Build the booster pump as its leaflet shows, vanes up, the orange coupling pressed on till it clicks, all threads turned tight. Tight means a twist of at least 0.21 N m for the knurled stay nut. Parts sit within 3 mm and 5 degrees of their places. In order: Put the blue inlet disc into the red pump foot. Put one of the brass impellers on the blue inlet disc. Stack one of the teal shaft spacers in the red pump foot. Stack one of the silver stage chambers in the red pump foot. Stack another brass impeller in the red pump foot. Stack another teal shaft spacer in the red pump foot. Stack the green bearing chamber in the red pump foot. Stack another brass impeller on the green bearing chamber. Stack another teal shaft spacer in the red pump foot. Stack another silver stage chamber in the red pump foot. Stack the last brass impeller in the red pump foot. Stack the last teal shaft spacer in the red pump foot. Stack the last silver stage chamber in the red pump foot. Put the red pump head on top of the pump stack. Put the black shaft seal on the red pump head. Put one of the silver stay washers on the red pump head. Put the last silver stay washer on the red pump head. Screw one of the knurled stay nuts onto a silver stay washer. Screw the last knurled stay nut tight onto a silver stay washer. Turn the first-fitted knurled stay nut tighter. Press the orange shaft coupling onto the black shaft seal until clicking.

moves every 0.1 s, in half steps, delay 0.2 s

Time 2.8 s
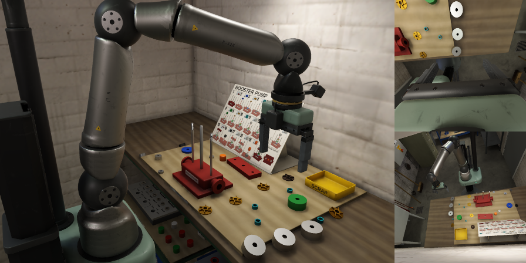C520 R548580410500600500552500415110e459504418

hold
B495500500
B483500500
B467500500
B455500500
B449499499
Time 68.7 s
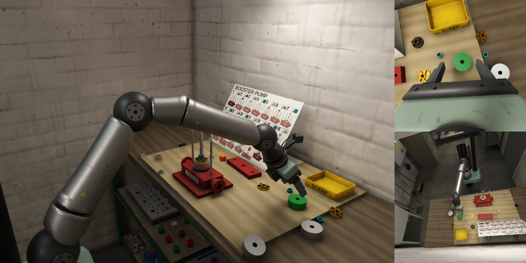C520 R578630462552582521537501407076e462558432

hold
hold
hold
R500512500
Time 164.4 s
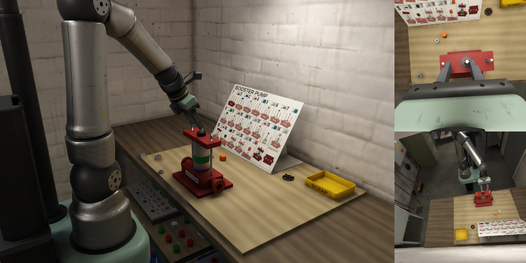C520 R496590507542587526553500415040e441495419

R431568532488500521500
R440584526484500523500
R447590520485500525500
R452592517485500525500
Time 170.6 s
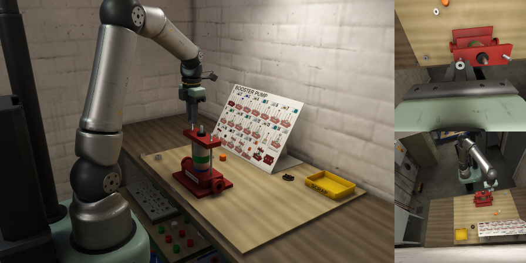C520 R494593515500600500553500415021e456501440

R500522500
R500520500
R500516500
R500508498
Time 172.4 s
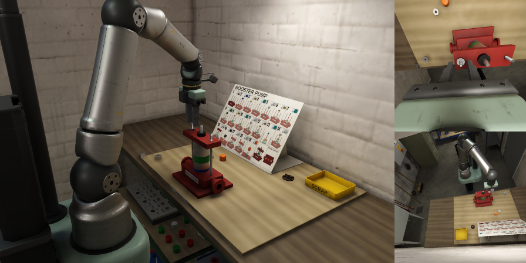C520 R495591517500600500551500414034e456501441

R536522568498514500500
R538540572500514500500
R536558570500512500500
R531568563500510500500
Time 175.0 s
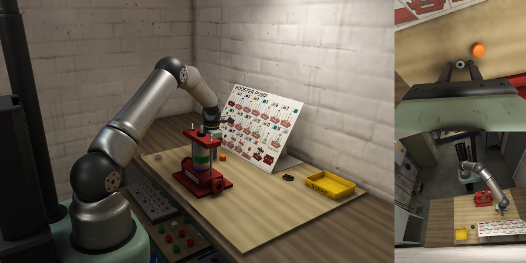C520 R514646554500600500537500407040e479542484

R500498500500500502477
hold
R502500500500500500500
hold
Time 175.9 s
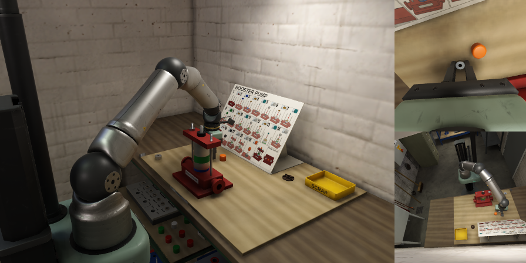C520 R514645554500600500537500407021e479542483

R498420470
R497414452
R496418436
R496418427
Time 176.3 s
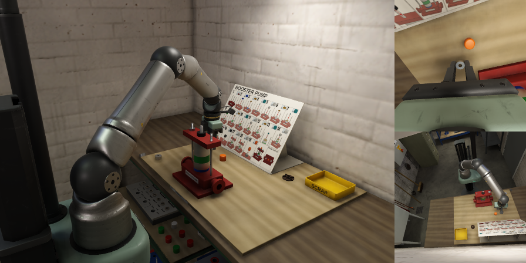C520 R514629547500600500537500407021e476530475

R496418427
R498420427
R498420425
R495422423
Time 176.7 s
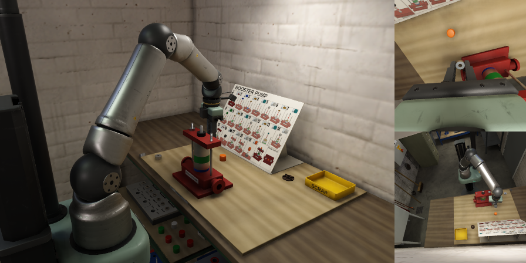C520 R513610531500600500537500407021e471514460

R495426422
R496432415
R497438411
R498450407
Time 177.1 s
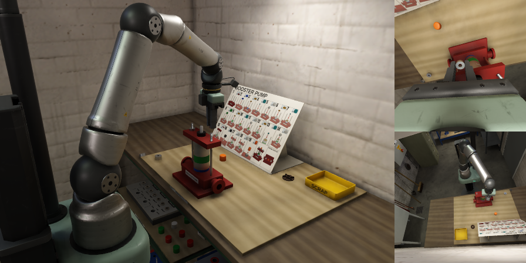C520 R512594513500600500537500407021e463503443

R496464407
R497484419
R497502442
R498518470
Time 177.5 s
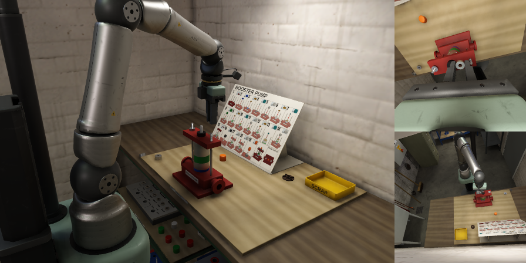C520 R511586493500600500537500407021e454497429

R500526488
R502520498
R500510500
R500504500
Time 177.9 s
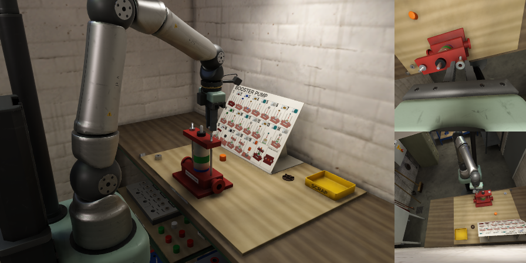C520 R510590489500600500537500407021e453497428

hold
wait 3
R500506500
R500514500
R500520500
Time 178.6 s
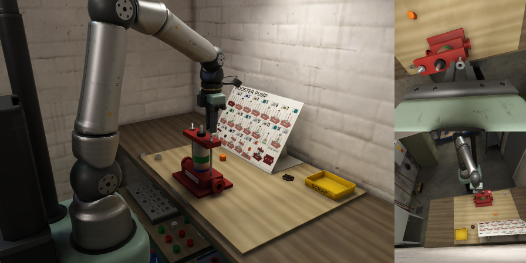C520 R510591489500600500537500407021e454497428

R500522500
R500522500
R500522500
R500518500
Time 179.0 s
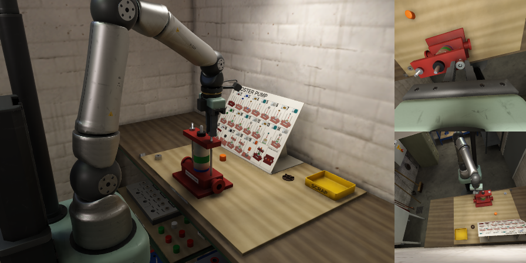C520 R510595489500600500537500407021e455498429

R500516500
R500510500
hold
hold
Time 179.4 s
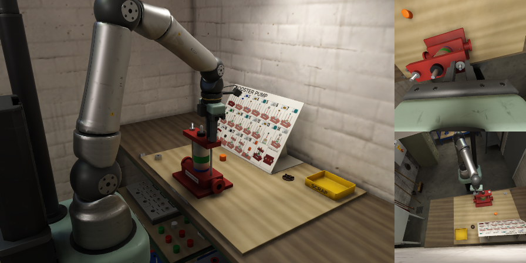C520 R510599489500600500537500407021e456498430

R500500500500500500513
hold
hold
hold
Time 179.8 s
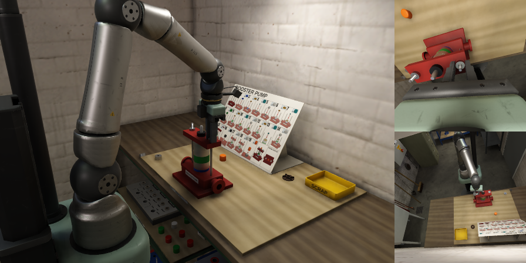C520 R510599489500600500537500407034e456498430

R500498500
R500484500
R498468502
R490454510
R478448525500500500514
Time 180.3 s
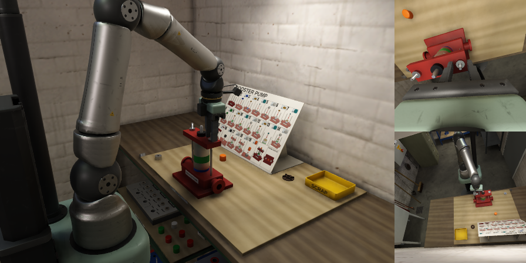C520 R510596489500600500537500407034e455498429

R459460549
R440478571500498500500
R432492578500492500500
R432502578500486500500
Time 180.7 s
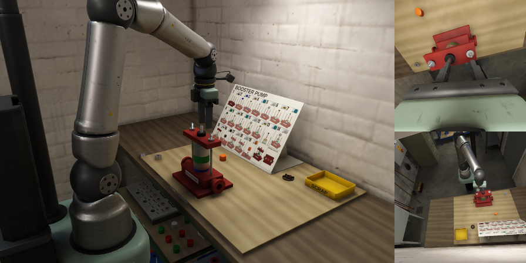C520 R502587499500600500538500407048e452497430

R432512578500480500500
R432524578500472500500
R435536576502462500500
R438546571502454500500
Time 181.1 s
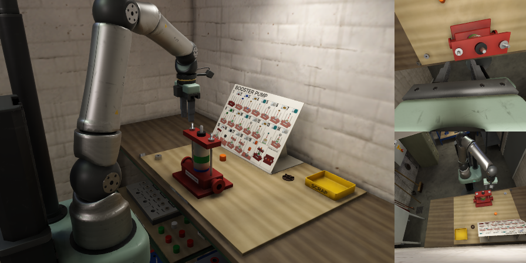C520 R486590517500600499552499414048e454500439

R442558566500446502500
R447568563500440500500
R452574556500436500500
R453578552502432500500
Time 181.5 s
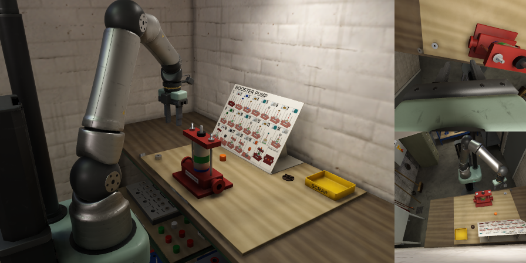C520 R473602532500600499581499442048e457506452

R455582551502430500500
R455580551500432500500
R457578549500434502500
R462572544500438502500
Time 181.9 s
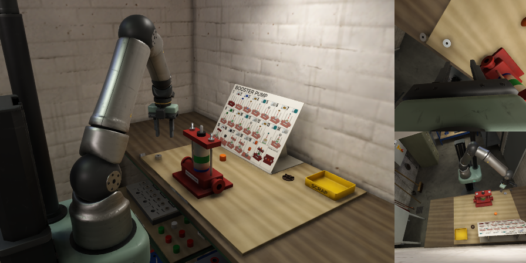C520 R463620544500600499600500492048e461515467

R472552534502454500500
R482532522502472500500
R494514509
R498504502500498500500
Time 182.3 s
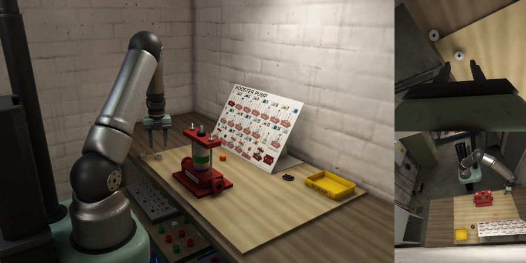C520 R456632552500600500596500528048e463524476

hold
hold
hold
R500514500
R500528500
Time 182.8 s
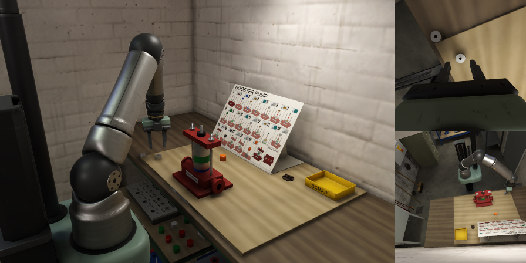C520 R456633552500600500596500529048e463524477

R500544498
R502552498
R500542500
R500528500
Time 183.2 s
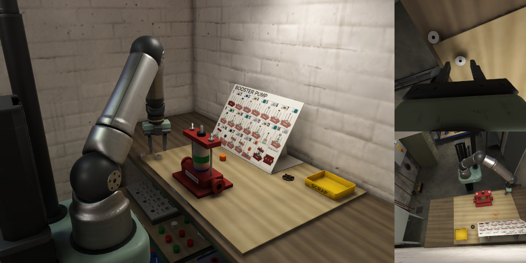C520 R456640552500600500596500529048e464528480

R500512500
R500504500
hold
R500500500500500500460
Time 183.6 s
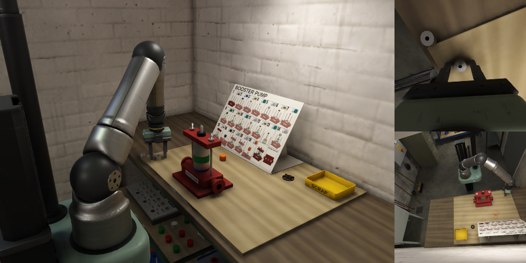C520 R456645552500600500596500528048e464530482

R500500500500500500460
R500500500500500500469
hold
hold
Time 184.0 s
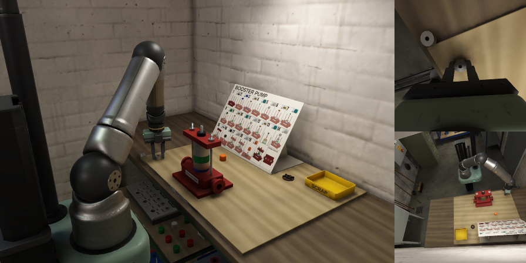C520 R456646552500600500596500529028e464530482

hold
R500486500
R500468500500496500500
R502442498500480500500
R505422495500460500500
R510416490500438500500
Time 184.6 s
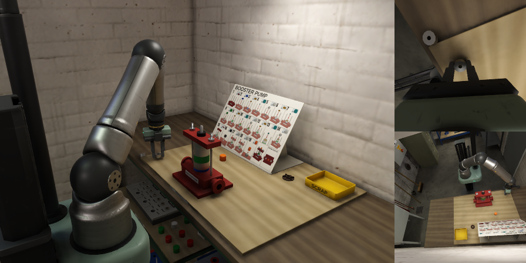C520 R456641552500600500595500532028e464527478

R512422488500420500500
R512426488500412500500
R511428486500410500500
R511430486500410500500
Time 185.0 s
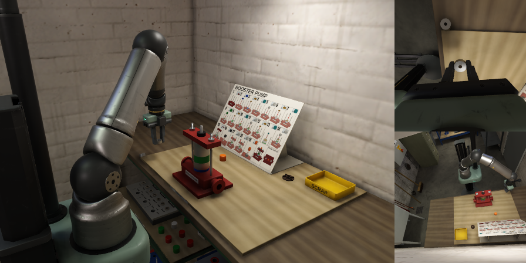C520 R458623549500600500566500575028e468520469

R511430486500412500500
R517430482500412500500
R522428475500410498500
R532430463500410498500
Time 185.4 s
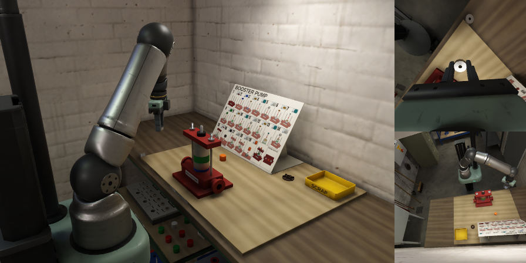C520 R461607546500600500504500600028e473516460

R542432453498414500500
R552442441498426500500
R558456432500442500500
R563468427500460500500
